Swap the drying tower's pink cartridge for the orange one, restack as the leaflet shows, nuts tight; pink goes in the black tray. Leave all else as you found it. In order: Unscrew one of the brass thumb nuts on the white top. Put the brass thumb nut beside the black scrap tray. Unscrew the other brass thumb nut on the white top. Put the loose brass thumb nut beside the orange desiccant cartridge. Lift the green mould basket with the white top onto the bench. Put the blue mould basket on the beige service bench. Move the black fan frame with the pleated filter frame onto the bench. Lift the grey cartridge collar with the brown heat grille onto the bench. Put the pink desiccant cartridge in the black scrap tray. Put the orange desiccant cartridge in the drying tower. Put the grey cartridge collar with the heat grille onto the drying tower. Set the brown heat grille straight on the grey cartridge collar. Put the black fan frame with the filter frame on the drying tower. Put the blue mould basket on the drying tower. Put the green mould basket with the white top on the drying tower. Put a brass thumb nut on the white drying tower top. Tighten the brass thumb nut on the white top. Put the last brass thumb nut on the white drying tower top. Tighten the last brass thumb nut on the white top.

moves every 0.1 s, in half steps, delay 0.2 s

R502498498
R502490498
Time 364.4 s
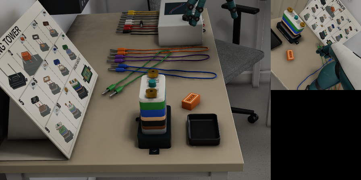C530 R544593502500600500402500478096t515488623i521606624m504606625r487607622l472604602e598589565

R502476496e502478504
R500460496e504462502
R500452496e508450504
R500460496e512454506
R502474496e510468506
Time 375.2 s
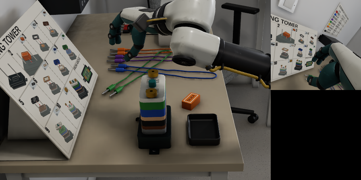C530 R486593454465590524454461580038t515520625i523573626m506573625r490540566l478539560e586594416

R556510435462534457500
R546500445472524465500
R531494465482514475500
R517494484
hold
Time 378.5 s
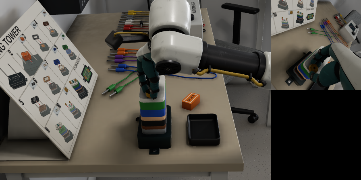C530 R498610441501600500466500594017t515532624i524564626m507565625r490540558l479539552e582589411

R502496498500376500500
R502496498500380502500
R501496496498380502500r500502499l500501500
R501496496498378500500
R501496496498378500500
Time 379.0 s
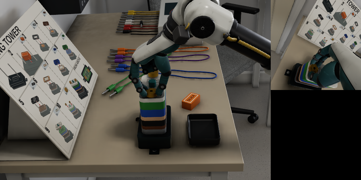C530 R499610441500600501400500508017t516531624i524563626m506564625r490542556l478541551e591599430

R501496496498376500500m500490496
R499496496498378500500
R499496496498378500500t500520493m500491497
R501496496498394500500t500513496i499493498m500494498
R501496494498430500500t499503499i500498499m500499499
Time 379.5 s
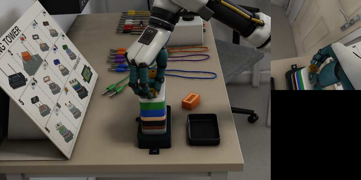C530 R498610441501600501434501425017t517531624i524563625m506563625r490543556l478542551e584590446

R501496494498476500500t499499500i500502500m500502500
R503496495500536500500t499497500i500504500m500504500
R503498497500582502500t499495499i500508500m500508500r500499501l500500501
R505498497500610500500t499495500m500506500r500498504l501498503
R505498495500620500500t499496500i499504500r500499503l500499503
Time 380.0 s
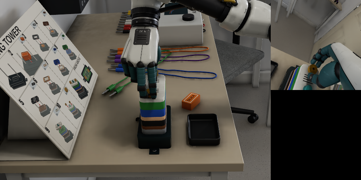C530 R498610441500600500471500404022t517527624i524565625m506565625r490543556l478542551e576581447

R503496493500624500500t499499501i499501500m501501501r500499506l501498505
R501498496500624502500l500499503
R501496496502620502500l500500503
R501498496502618500500r500500502l500500502
R501498496502620500500r500500502
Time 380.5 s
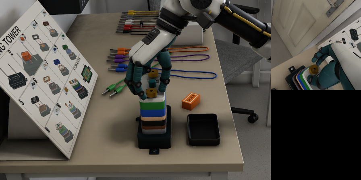C530 R498610441500600499404500472033t515523625i524571625m506571625r490541562l478539556e590597437

R502498498502622498500l501500501
R501496496502622498500r500499502l501500501
R501496496502624498500t500505500i500497500m500496500
R501498496503622497500t500506500i500495500m500494500
R499496496504616499500t500506500i500495500m500494500
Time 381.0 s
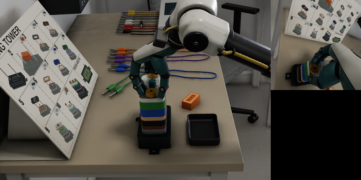C530 R498610440500600498433501574033t515523625i523571625m507571626r490540566l479539559e586593413

R500494498504590499500t500505499i500495500m500499499
R502494498502552500500i500495500
R505496497500490500500t500504498i500498499m499495498r500500499
R505496497498432500500t501511496i499495498m499491497r500500498l500500498
R507496496500394500500t502520494i498491497m499487496r500500497
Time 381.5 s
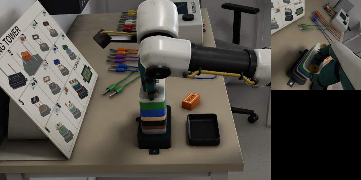C530 R498610440500600500499500600021t515530624i524565626m507568626r490540566l479539559e576582411

R506494499500380500500t501521493i498489497m500487496r500500497l500500497
R504494499500376500500m500487495r500500497
R502496500500374502500t498519493i499489496r500500497l501501498
R502496500500376502500r500500497l501501498
R502494500500378502500i499490497r500500497l500501498
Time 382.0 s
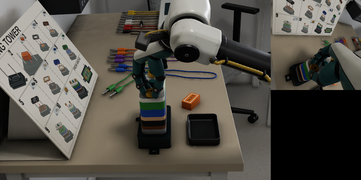C530 R498610440501600499421501562017t518533624i523564625m506566625r490540562l479539556e590597417

R500494500500378502500
R500496500498378502500i498492497r500501497l500500498
R500494500498374502500
R498494500498376500500
R498496498498376500500t498521492i499492498m500489496r499501499l500501499
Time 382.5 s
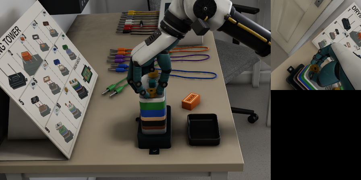C530 R499610441501600501407501464016t517532624i524563624m506565625r491540558l479541553e589596440

R498494498498378500500
R497494497497396503500t499512496i499496499m500494498r500501500
R497494497497434503500t500501500i499500500m500499500r501499500l500499501
R499494494498488502500t500498500i500502500m500502500
R499496496500546500500t499497500i500504500m500505500
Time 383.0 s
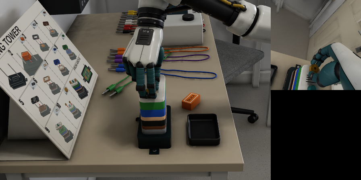C530 R499610441501600501469501405017t517531624i524563625m506565625r490541557l478542551e576582447

R502498498500588500500t498495500i500506500m500506500r500500502l500500501
R503498497500610502500t497495499m500504500r499501504l501498503
R505496495500618502500t498496500r499500504
R503496493500622502500l500499504
R501496496500622500500r500500502
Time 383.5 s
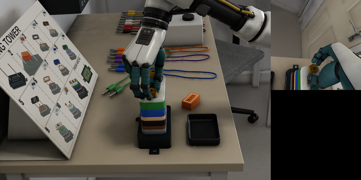C530 R498610441500600500428501430031t516524624i523570625m506571625r490541560l479539554e587593444

R501496496500620500500r500500502l500501503
R501496496500620500500r500500502l501500502
R501498496502620500500r500500502l501500502
R501498496502622498500r500500502
R501496496503624497500r500500502
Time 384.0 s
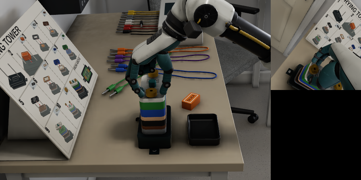C530 R498610441500600498403500525033t515522624i523570625m506571625r490540563l479539559e591598421

R499496496503624497500t500505500i500496500m500495500r500500502
R499496496504622499500i500492500
R500496498502614500500t500505500i500497500m500495500
R502496498502584500500t500504500i500501500m500501500
Rt500504500
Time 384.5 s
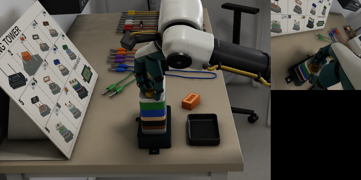C530 R498610440500600499463501593026t515526624i523566625m506568625r490540566l479539560e583590411

R505496497500476500500t500502499i500498500m500497499
R503494497498422500500t500508497i500494499m500493498r500500498l500500498
R505496497500390500500t501516495i499490498m500489497r500500497l500500497
R504496499500378500500t501521493i498488497m500488496r500500497l501500497
R504496499500378500500t501520493r500500497l501501497
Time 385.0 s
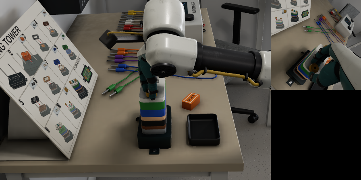C530 R498610440500600499467501594019t516532623i524565625m506566625r490540565l479539559e584590411

R502496500500378502500i498488497m499487495r500500497
R502496500500378502500r500500497l500500498
R502496500500380502500i499490497r500500497l500500498
R502496500500380500500m500489496l500500498
R500496500498378500500t500521492r500501497l500501498
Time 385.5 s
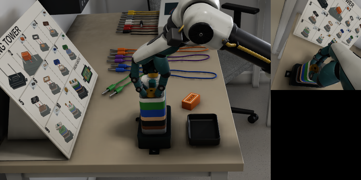C530 R499610441500600500402500520017t517532624i523563625m505565625r490540560l479540554e591599426

R500496498498376498500
R500496498498378498500
R498496498498378500500r499501499l500501499
R498496498498380500500
R497494497496408501500
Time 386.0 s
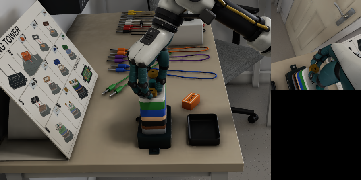C530 R499610441500600501432501426017t517531624i524562625m505564625r490541557l479541552e583589446

R499494496496450499500t499522492m500491496r500501499
hold
hold
R499496496500500500500t498521492i498492497
R501496496500496500500t499510497i499496499m500496499
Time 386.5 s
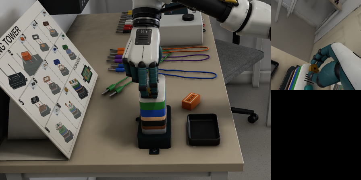C530 R498610441500600500478500402017t518531624i524562625m505564625r490542556l478541551e575580447

R501496496500498500500t500499500i501500500m500500501
R501496496500534500500t500498500i500502500m500502500
R503496495500576498500t500496500i500504500m500504500
R505498497500606498500t499495500i499507500m500506500r500499502l500499502
R505496497500616500500t498495500r500499504l500499503
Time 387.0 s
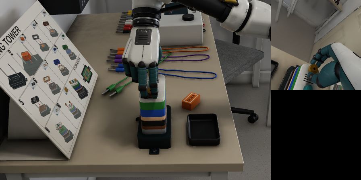C530 R498610441499600500473500404021t518528624i525564625m505564626r490542556l478541551e576581447

R505496495500622500500t498497500m501503500r500497505
R503496495500624500500r500499506l501499505
R501498496500622500500
R501498496502620500500r500501503l501499504
R502498498502620500500r500500502l500500502
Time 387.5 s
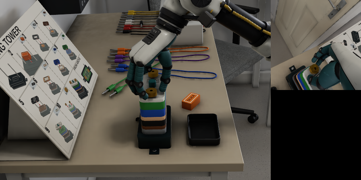C530 R499610441500600499403500477033t516523624i524570625m506571625r490540563l479540556e591598433

R502498498502622498500r500500502
R499496496502622498500l500500501
R499496496503622497500m500498500
R499496496503624497500t499504500i500496500m500495500
R499498496502622498500m500495500
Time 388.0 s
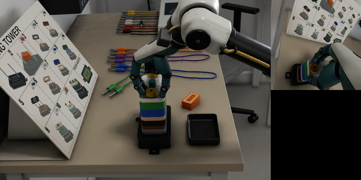C530 R499610441500600498423501564033t516523624i524571625m506571625r490540566l479539559e589596416

R502496498502600500500t500504500i500496500m500495500
R503494497502558500500t500504500i500501500m500499499
R503496497502496500500m500499499
R503496497500436500500t500503500
R505496497500398500500t500499500i500499500m500499500
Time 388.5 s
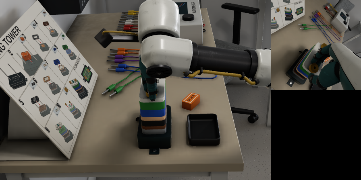C530 R498610440500600500498500600024t515527624i524567625m506567626r490540566l479539560e577583411

R506496499500382500500t500505499i500496500m500496499r500500499l500500499
R502496500500378500500t501511497i499493499m500493498r500500497l500500497
R500498500500378500500t501515496i499492498m500491497l501500497
R502496498500378502500t501510497i499494498m500493497r500500497
R502496498500380502500t501512497i499494499m500493498r500500497l501501498
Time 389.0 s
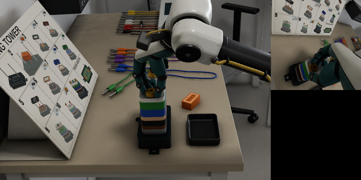C530 R499610441501600500422501562019t515532624i524567625m506566625r490540564l478539558e590597417

R501496496500382500500t502513496i499494499l501500498
R501496496498382500500r500500497l500500498
R501496496498382500500l500500498
R501496496498380500500r500501497l500500498
R501496494498380500500t502515495i499494498m500493497l500501498
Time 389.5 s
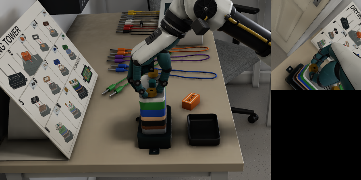C530 R499610441500600501403501476018t515531624i523565625m506565625r490540561l479540555e590598435

R501496494498380500500r500501498
R503496493498392500500t501510497i500496499m500495498
R503496493498426500500t500503499i500499500m500499500r500500501l500499501
R505496493498478500500t500499500i500502500m500502500
R505496495500540500500t500497500i500504500m500504500
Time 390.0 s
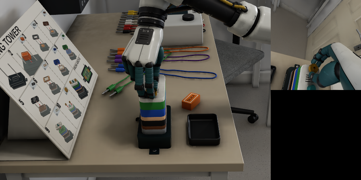C530 R498610442500600501474500404019t515531624i524565625m506564625r490541557l479541552e575580447

R505498497500586500500t500496500i500506500m500507500r500499501
R505498497500612500500t500495500i500504500r500499504l500500502
R503498495500620500500
R503498493500624500500r500500504l500500504
R501498496500624500500r499501503
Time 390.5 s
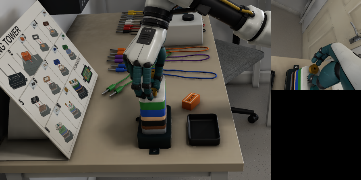C530 R499610441500600500430500429031t515524624i523570625m506571625r491540561l478539554e587593444

R501496496502622502500r500500502l500500503
R502496498502620500500r500500502
R501498496502620500500
R502498498502622500500l501500501
R501496496504624499500
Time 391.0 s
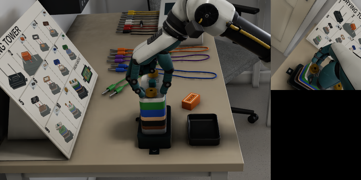C530 R499610441500600499403501523033t515523624i523571625m506571625r490540565l478539558e591598422

R499496496503622497500t500504500i500497500m500496500
R499496496502622498500i500491500m500491500
R500496498502620500500t500504500i500496500m500496500
R502494498502586500500t500504500i500501500m500501500
R503494495502542500500i500503500
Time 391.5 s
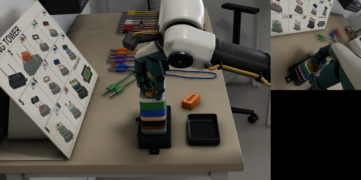C530 R498610440500600499471501596025t515526624i524566625m506567626r490540566l479539559e580586411

R505494497500476500500t500503500m500501500
R505496497500422500500t500501500i500499500m500498500
R506498499500388500500t501506498i499495499m500495498r500500499l500500499
R504496499500378500500t501512496i499492498m500492497r500500497l500500497
R502496500500378502500t501514496i499490498m500492497
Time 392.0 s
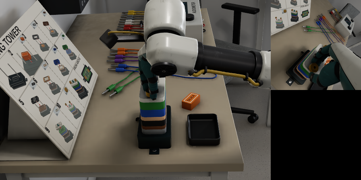C530 R499610440500600500467501594023t515530624i524568625m506568625r490540566l479539559e584591411

R502496498500378502500r500500497l501500497
R502496498500380502500i499492498r500500497
R502496498500380500500t502509498i499495499m500495499l501501498
R502496498500380500500t502508498i499496499m500496499r500500497l500500498
R501496496500382500500l500500498
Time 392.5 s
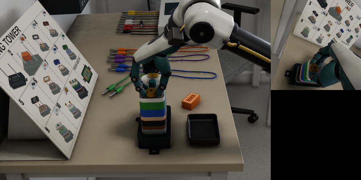C530 R499610441500600500405500530018t514532623i524566625m506566624r490540562l479539555e591599422

R501496496498380500500r500501497l500500498
R501496496498380500500
R501496496498380500500t502510497l500501499
R501496494498382500500t502512496i500495498m500495498r499501499l500501499
R501496494496402501500t501506498i500497499m500498499r500500499
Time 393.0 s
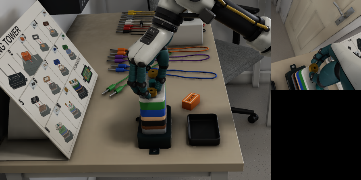C530 R499610442500600501431501428019t515531624i523566625m506565625r491541557l479540552e583589446

R503496493496438501500t499500500i500501500m500501500r500500501l500499501
R505496493498496500500t500498500i500503500m500503500l500499501
R505496495500556500500t500497500i500505500m500505500
R505498497502598500500
R503498497502616500500t500499500
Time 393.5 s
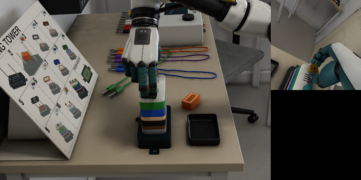C530 R498610441500600500473500404024t514527624i524567625m506567624r490541558l478540552e577583447

R503498495500622502500t500497500r500499502l501500502
R501498496500622502500r500498503l500500502
R501496496500622502500m500501501r500498503l500499505
R501496496500620500500t500498501r500500502
R501496496502620500500r500500502l501500504
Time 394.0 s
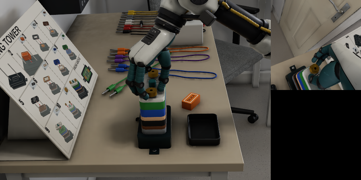C530 R499610441500600500409500460030t514525624i524570625m506570624r490540560l479540554e590596440

R501498496502622498500r500500502
R501496496502624498500t501500500r500500502
R501498496503624497500r500500502l500500501
R499496496504622499500t500507500i500493501m500495500r500501503
R499496496504622499500t500506500i500491501
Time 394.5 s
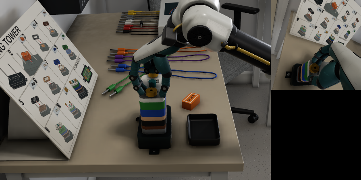C530 R499610440500600498425501566033t515523625i524570625m506571625r491539564l479539559e588595414

R502494498502610500500t500506500i500495500m500495500
R503494497502568500500t500502499m500499499
R503494497502526500500t501506498i499496498m500497498r499500498l500500499
Rt501511497i499494498m500494498r500500497l500500497
R505494497500500500500t501513496i499492498m500493498r500500497l501500497
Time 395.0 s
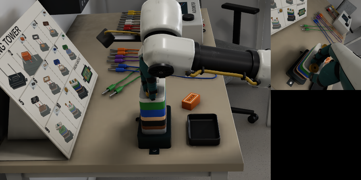C530 R498610440500600500496500600021t515530624i524565626m506567625r491540566l479539560e577583411

Rt501513496i498491498r500500497
R503496497i498491497r500500497l501501498
R502496498500504500500r500500497l500500498
R502496498500508500500m500493497r500500497l500500498
R502494498500478500500r500500497l500500498
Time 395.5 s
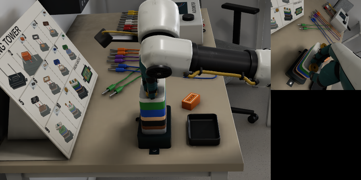C530 R498610440500600500497500600018t516532624i524565625m506566625r490540561l479540556e577583411

R503496497498430500500
R503496497498394500500t500510497i499493498m500495498r500501498l500501498
R504496499500378500500t500508497m500496498l500501498
R504496499500376502500t500510497m500495498r499501498
R504496499500376502500t500512496i498492498m500494498r499501499l500501499
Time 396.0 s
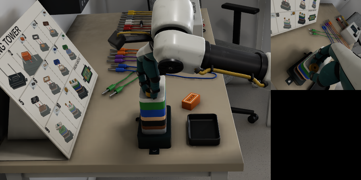C530 R498610440500600499462501592018t516532624i524565625m506565625r491540558l479540553e583590411

R502494498500376502500i498491498
R502494498500380502500r500502499
R502494498500380502500
R502496498500382500500t501508498i499495498m500497499
R502496498498380500500t501511497i499494498m500496499
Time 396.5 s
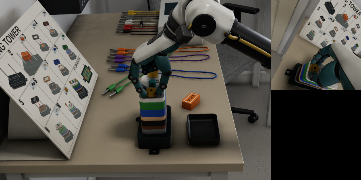C530 R499610441501600500401500514018t515532623i524564625m506565624r490542556l478542551e591599426

R502496498498378500500t501513496i499493498m500495498
R502496498498380500500t501514496
R499494496498380500500t501515495i499492498m500494498
R499494496498396500500t501509498i499495499m500496499
R501494496498434500500t500502500i500499500m500499500
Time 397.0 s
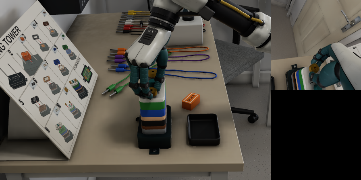C530 R499610441500600501436501423018t515531624i524564625m506565624r490543556l478542551e584590446

R503494493498482500500t499498500i500502500m500502500
R503496495500542500500t499497500i500504500m500505500
R503498497500586500500t499497499i500505500m500506500
R505498497500610500500m500503500
R505496495500618502500
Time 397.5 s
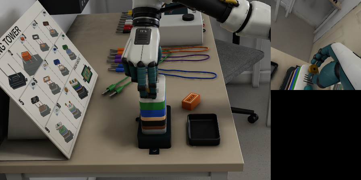C530 R498610441500600500469500405024t515527624i524566625m506566624r490543556l478542551e577582447

R503496495500622502500t500498501i500501500r500498504l500499501
R501498496500624500500t500498501i500501500m500501501r500499504l501498505
R501498496500622500500t500498501i500501500r500498507l500499504
R501498496502620500500l500499503
R502498498502620500500r500501503l500500502
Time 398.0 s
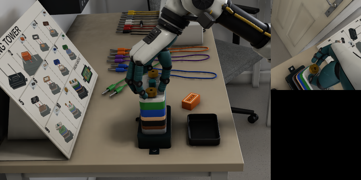C530 R499610441500600499404500473030t515524624i524570625m506570625r490541559l478540553e591598437

R501498496502622498500r500500502
R501496496502624498500r500500502l500500502
R499496496503624497500t500506500i500495500m500495500r500499502l501499503
R499496496503622497500
R499496496502620498500t500506500i500495500m500495500
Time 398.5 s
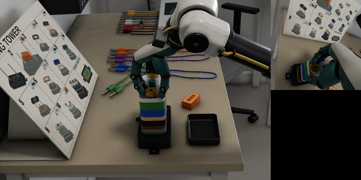C530 R499610440500600498427501569032t515523625i524570625m506571625r490541565l478540557e589595415

R502494498502586500500t500501500i500499500m500499500
R504494499502542500500t501505498i499497499m500497498r500500499l500500499
R505496497500476500500t501511496i499495498m500494497r500500497l500500498
R505496497500422500500t501513496i499493498m500493497l501500497
R505496497500388500500t501512496r500500497
